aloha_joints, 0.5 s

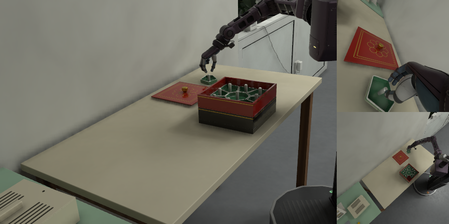R joints 95 76 -121 92 92 -23 -2, 502 -378 63, 5 2 -100, 96 29 5, 19, tips 13 24 105, 20 55 106, 5 55 105, -8 34 55, -18 33 50. Torso joints 649. Base. Camera 595 1521 673, 6 -92 -40, -100 -3 -8
[1.655, 1.318, -2.117, 1.603, 1.599, -0.407, -0.030, 0.24, 0.013, 0.024, 0.105, 0.020, 0.055, 0.106, 0.005, 0.055, 0.105, -0.008, 0.034, 0.055, -0.018, 0.033, 0.050, 0.649, 0.000, 0.000, 0.000]

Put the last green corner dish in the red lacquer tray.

[1.575, 1.282, -2.121, 1.554, 1.627, -0.327, -0.061, 0.24, 0.013, 0.024, 0.105, 0.020, 0.056, 0.106, 0.005, 0.055, 0.105, -0.008, 0.034, 0.055, -0.018, 0.033, 0.050, 0.649, 0.000, 0.000, 0.000]
